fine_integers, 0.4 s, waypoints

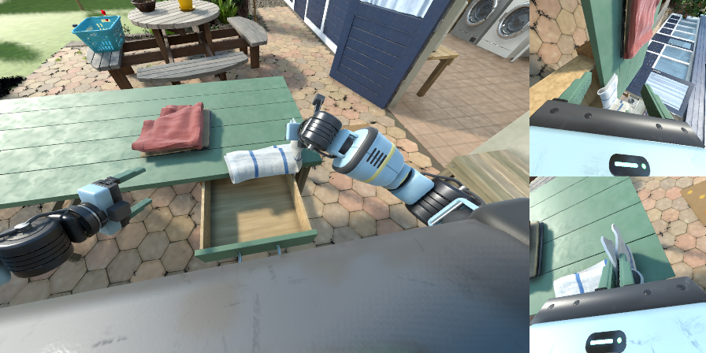R 616 -202 927, 76 -3 -65, -10 -99 -8, 8. L 471 268 933, 79 -38 -48, 43 -19 88, 88. Base. Head -10 55. Camera 167 -13 1339, 57 -10 -82, -17 -98 0
61614,-20175,92746,-28220,2009,-12917,791,47068,26791,93286,18023,11530,6762,8780,0,0,0,-1754,9589

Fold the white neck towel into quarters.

61541,-19364,92706,-28523,1707,-13122,771,47087,26800,93285,18022,11536,6767,8780,-5,5,0,-1733,9589
